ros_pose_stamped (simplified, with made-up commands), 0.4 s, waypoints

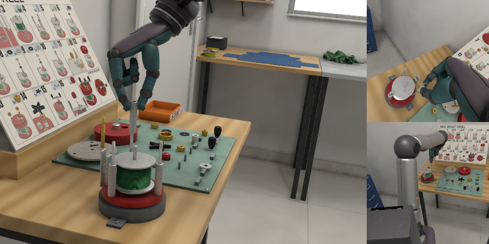R 603 -118 159, -7 19 -98, 98 18 -3, 0, tips 16 36 124, 17 57 126, 7 45 63, -10 42 56, -22 42 51. Base. Camera 588 554 339, -10 -95 -29, -99 8 8
pose: {position: {x: 0.6025, y: -0.1183, z: 0.1594}, orientation: {x: -0.638, y: -0.763, z: -0.052, w: 0.087}}
gripper: {position: 0.0000}
thumb: {thumb_x: 0.0164, thumb_y: 0.0360, thumb_z: 0.1240}
index: {index_x: 0.0168, index_y: 0.0571, index_z: 0.1255}
middle: {middle_x: 0.0068, middle_y: 0.0449, middle_z: 0.0626}
ring: {ring_x: -0.0102, ring_y: 0.0425, ring_z: 0.0561}
little: {little_x: -0.0218, little_y: 0.0416, little_z: 0.0509}
base: {forward: 0.0000, left: 0.0000, turn_left: 0.000}

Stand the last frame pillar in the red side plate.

pose: {position: {x: 0.6020, y: -0.1181, z: 0.1368}, orientation: {x: -0.638, y: -0.763, z: -0.052, w: 0.087}}
thumb: {thumb_x: 0.0181, thumb_y: 0.0472, thumb_z: 0.1203}
index: {index_x: 0.0182, index_y: 0.0462, index_z: 0.1215}
middle: {middle_x: 0.0068, middle_y: 0.0449, middle_z: 0.0632}
ring: {ring_x: -0.0103, ring_y: 0.0428, ring_z: 0.0560}
little: {little_x: -0.0213, little_y: 0.0416, little_z: 0.0508}
base: {forward: 0.0000, left: 0.0001, turn_left: 0.000}
